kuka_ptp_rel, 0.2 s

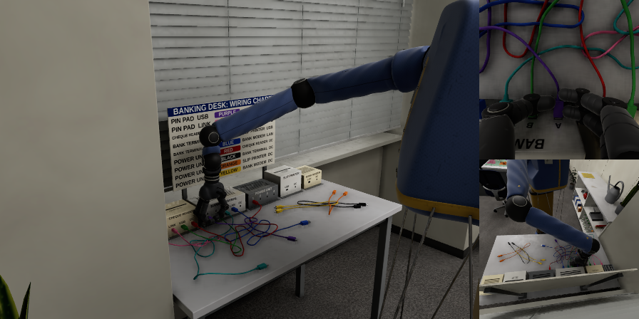R joints 76 23 -101 72 -69 -8 74, 870 -124 26, 3 1 -100, 43 90 2, 7, tips 0 -18 159, 15 8 160, -15 16 160. Torso joints 858. Camera 118 1081 721, 44 -85 -29, -89 -45 -2

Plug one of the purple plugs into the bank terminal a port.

PTP_REL {A1 0.08, A2 -0.48, A3 -0.15, A4 -0.82, A5 -0.35, A6 -0.25, A7 0.43}
GRIP(0.0)
